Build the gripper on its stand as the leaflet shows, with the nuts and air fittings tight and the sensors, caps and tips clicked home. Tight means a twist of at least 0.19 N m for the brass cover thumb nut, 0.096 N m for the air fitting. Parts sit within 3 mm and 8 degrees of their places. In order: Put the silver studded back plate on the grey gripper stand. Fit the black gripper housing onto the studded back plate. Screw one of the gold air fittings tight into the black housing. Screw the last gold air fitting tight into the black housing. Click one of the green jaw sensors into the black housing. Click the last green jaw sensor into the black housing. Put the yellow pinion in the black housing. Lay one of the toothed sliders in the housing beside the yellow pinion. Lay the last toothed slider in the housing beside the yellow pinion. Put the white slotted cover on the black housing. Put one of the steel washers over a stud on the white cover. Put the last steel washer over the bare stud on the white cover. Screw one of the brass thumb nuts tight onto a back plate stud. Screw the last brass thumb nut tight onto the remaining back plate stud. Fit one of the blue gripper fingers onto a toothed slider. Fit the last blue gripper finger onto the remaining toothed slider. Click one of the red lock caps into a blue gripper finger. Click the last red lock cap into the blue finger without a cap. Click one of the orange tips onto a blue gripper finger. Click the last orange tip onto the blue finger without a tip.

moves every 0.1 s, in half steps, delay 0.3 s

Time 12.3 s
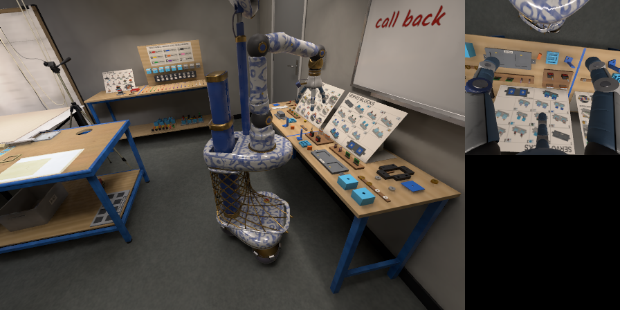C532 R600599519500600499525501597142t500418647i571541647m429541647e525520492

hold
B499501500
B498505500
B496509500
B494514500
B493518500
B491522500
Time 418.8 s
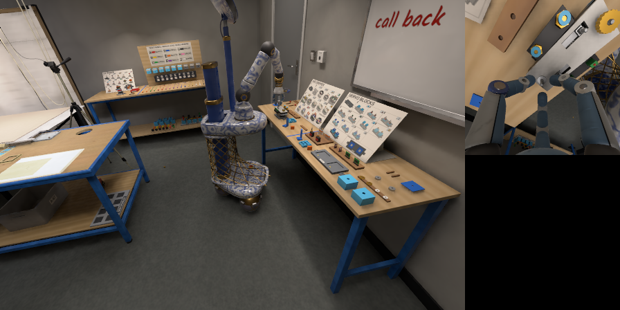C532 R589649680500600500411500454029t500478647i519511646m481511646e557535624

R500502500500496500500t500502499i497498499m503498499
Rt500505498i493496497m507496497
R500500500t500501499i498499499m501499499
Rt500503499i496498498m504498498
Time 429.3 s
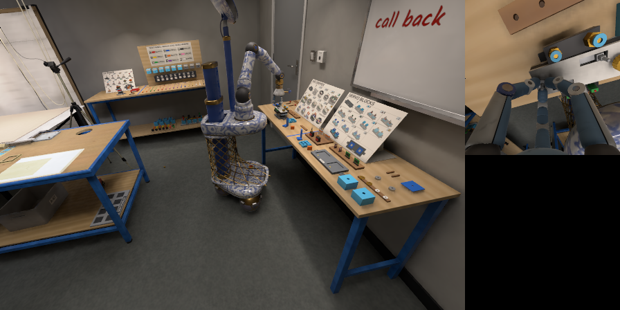C532 R589652679500600500434500425010t500487647i511506647m489507647e532535657

R500502500500530500500
R498502501500536500500
R498502501500534500500
R500502500500520500500
hold
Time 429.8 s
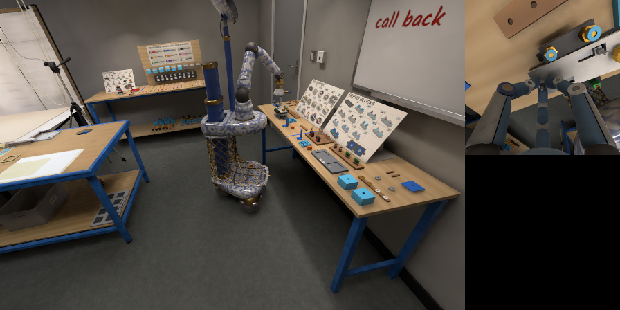C532 R589652679500600500424500435010t500487647i511506647m489507647e531535657

Rm497500500
hold
R500502500500500500500i501501500
hold
Rt500496500i504502500m497501500
R500500500t500490500i509505500m491505500
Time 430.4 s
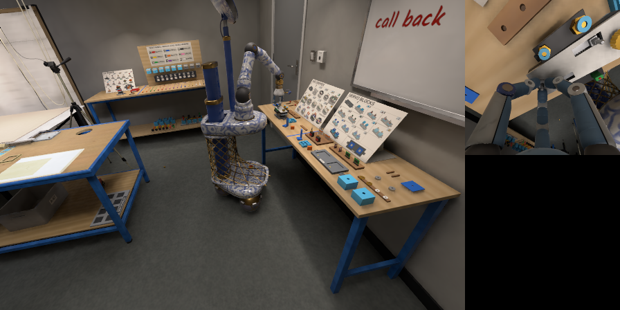C532 R589652679500600500416500445011t500487647i511506646m487507647e531536659

R500498500t500494500i506503501m495503501
Rt500491500i507504501m494504501
Rt500496500i503502500m498502500
Rt500498500m499501500
R500500500500498500500
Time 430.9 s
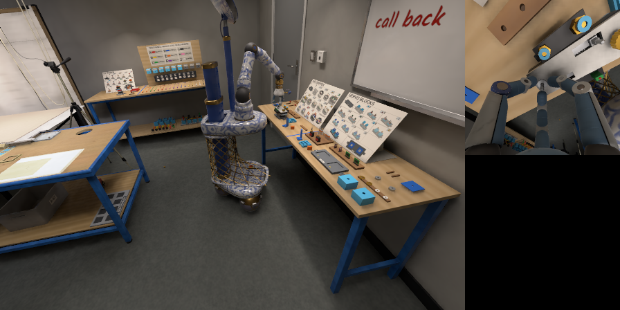C532 R589652679500600500416500445025t500480646i517510646m481510647e531536658

R500500500500484500500
R500498500500468500500
R500498500500444500500
R500500500499424498500
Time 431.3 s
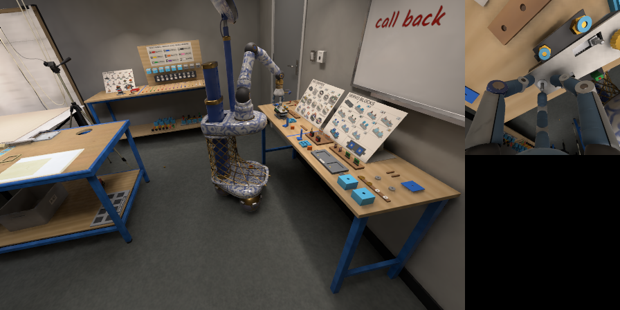C532 R589652679500600500417500445031t500477646i520512646m480511647e531535658

R502500499501416497500
R500498500502414499500
R499498498500416500500
R499500498499424498500
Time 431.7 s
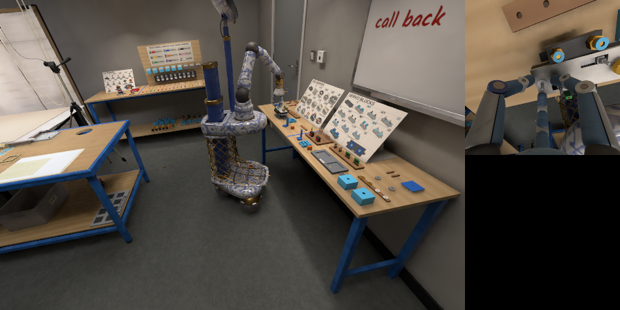C532 R589652679500600500445500416030t500477646i520512646m480511647e533535656

R500502500502446499500
R500502500500468500500t500502500i498499500m503499499
R502502499500486500500t500508500i493496500m505498499
Ri492495500m505498500
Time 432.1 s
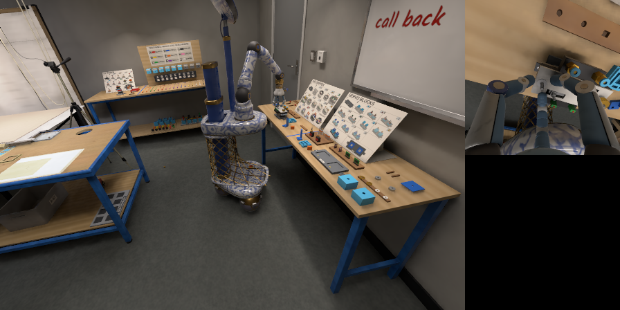C532 R589652679500600500505500400030t500477646i520512646m480511647e535533652

Rt500505500i496498500m504498500
Rt500504500i496498500m504498500
Rm504498500
Rt500504498i494496497m506497497
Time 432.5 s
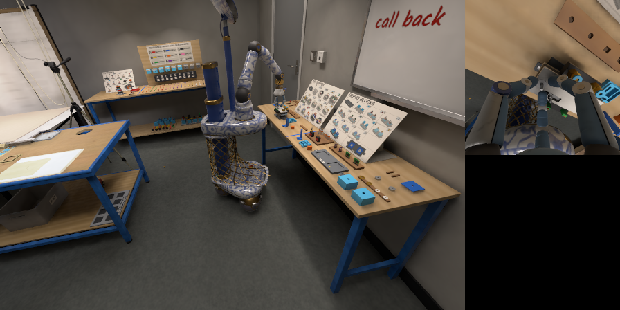C532 R589652679500600500520500402020t500483646i515509646m484509646e536533651

Rt500504498i493496497m505497497
Rt500505498i493495497m506496497
Rt500504499i495497498m505497498
Rt500505498i494496496m506497497
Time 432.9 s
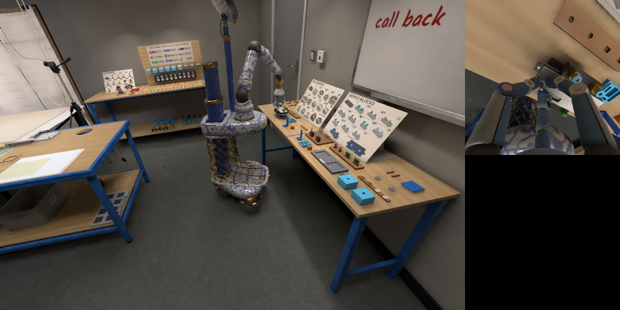C532 R589652679500600500519500402011t500487646i511507646m488507646e536533651

hold
Rt500502499i497498498m502499499
Rt500501500i498499499m501500500
Rt500500499i499499500
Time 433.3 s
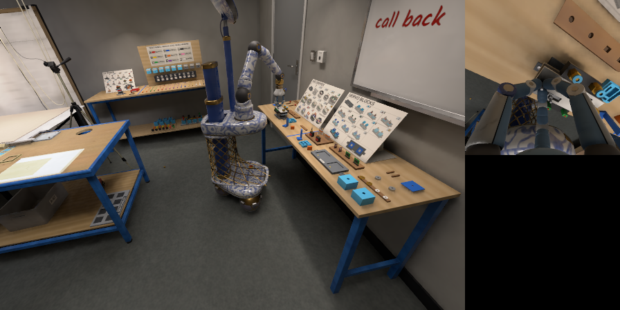C532 R589652679500600500519500402004t500490645i508505645m491505645e536533651

R500500500500502500500t500500499m500500501
R500500500500518500500m500500499
R500500500500534500500t500501500m501500499
R500500500500546500500
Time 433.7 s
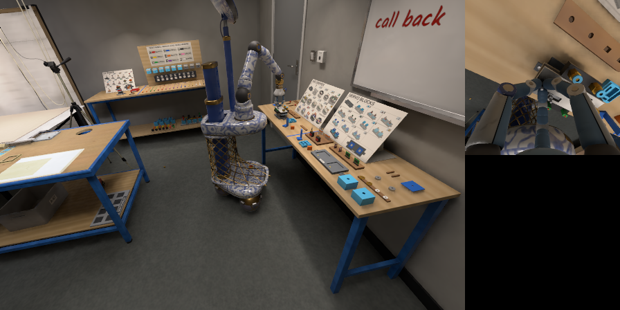C532 R589652679500600500519500402005t500490645i508505645m491506645e536533651

R500500500500552500500m501499500e486504516
R500500500500548500500i498499499
R498500501501540502500t500501500
R499500498501524502500
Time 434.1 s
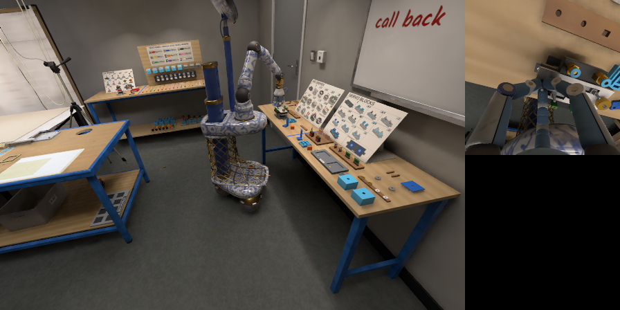C532 R589652679500600500491500400005t500490645i509505645m491506645e535534652

hold
R500500500t500499500i499500499m501500500
Ri500501500m499501500
hold
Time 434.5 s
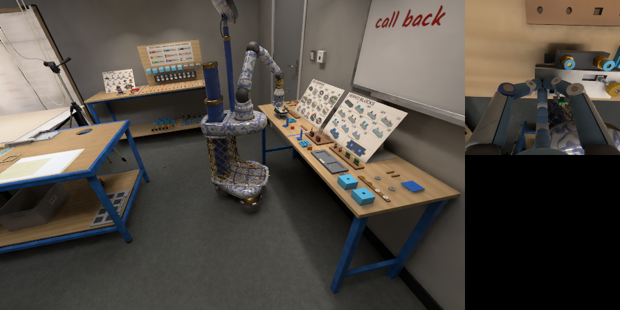C532 R589652679500600501467501405005t500490645i509504645m490505645e534534654

hold
R500500500500514500500t500498501i503502501m499501501
R500500500498532501500i504502502
R500500500498544501500i502501501m499500501
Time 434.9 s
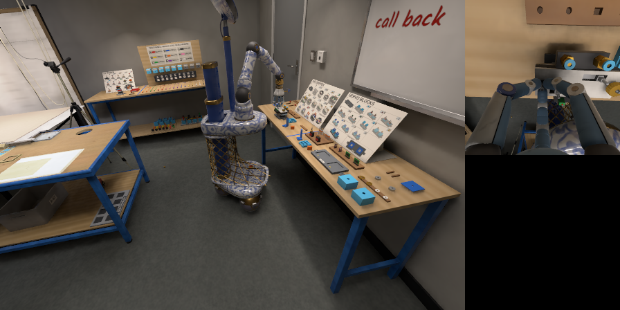C532 R589652679500600501468501405006t500489645i509505645m490506645e534534655

R500500500500548500500t500499501i502501501m500500501
R499500498500544500500t500499501
R499502498500536500500i502502501
R498502501500520500500
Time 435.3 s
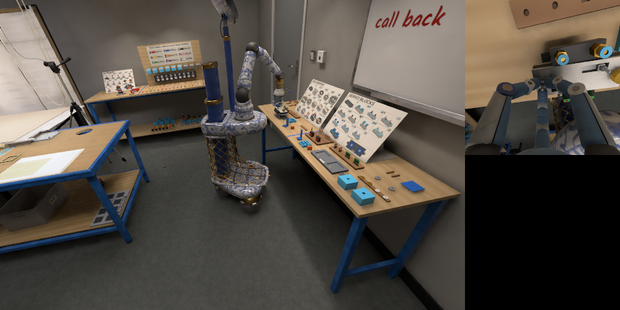C532 R589652679500600500445500417009t500488646i511506646m489507646e533535656

R500502500
hold
Rt500499500i500501501m499500500
hold
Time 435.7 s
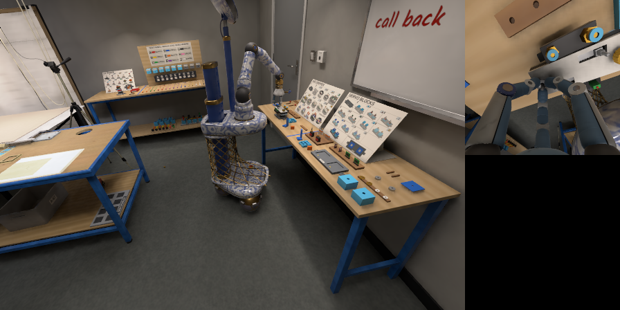C532 R589652679500600500428500431010t500487647i512506646m489507647e531535658

Ri500502501
R500502500500502500500
R498502501500510500500
R498502501501520502500
R498502501501524502500i501502501
R500502500498522501500
R497502499498512501500
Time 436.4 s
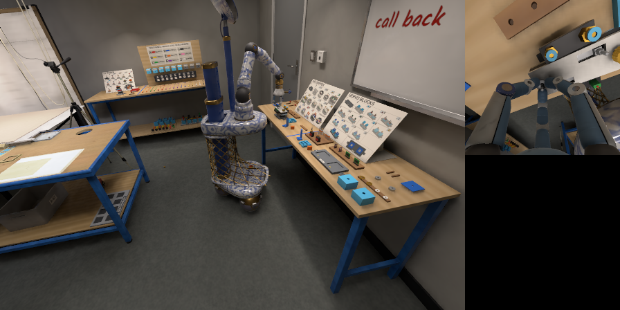C532 R589652679501600500425501433011t500486647i511506647m488507646e531535658

Rt500501500
R500502500
hold
hold
